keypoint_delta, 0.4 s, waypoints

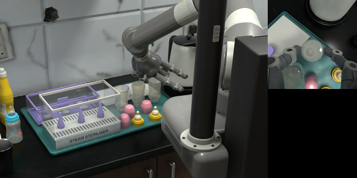R 89 774 1648, 29 81 50, 91 -7 -41, 52, tips 0 -39 176, 30 124 157, 0 36 178, -30 125 157. Base. Camera 874, 0 44 90, 100 -1 0

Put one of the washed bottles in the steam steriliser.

R500490500514499494485502507t500503499i500494505m500494499r500494505 B500500500
